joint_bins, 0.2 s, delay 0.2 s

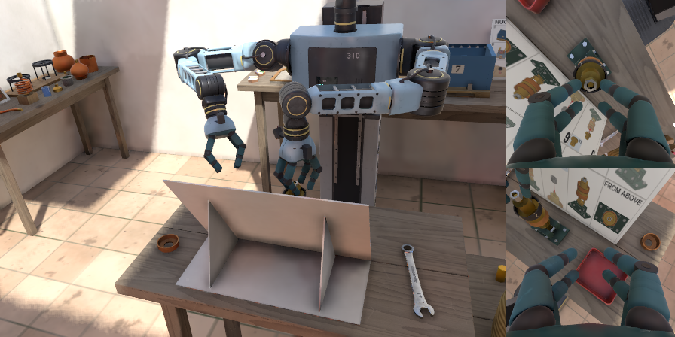R joints 20 86 -20 133 -99 57 -80, 449 -247 958, 47 33 -82, 58 -82 0, 36, tips 19 -26 131, 19 26 131, -19 26 131, -19 -26 131. L joints 89 4 -85 72 -92 95 -152, 490 -40 947, -1 0 -100, -77 64 1, 24, tips 19 20 131, 19 -20 131, -19 -20 131, -19 20 131. Torso joints 659. Base. Camera 1336 197 1503, -80 -34 -50, -34 94 -9

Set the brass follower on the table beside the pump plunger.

128 128 128 128 128 128 128 82 128 128 128 128 128 128 128 128 128 128 128 128 128 130 128 131 127 127 136 31 128 124 128 128 133 128 128 132 129 128 124 129 128 128 128 128
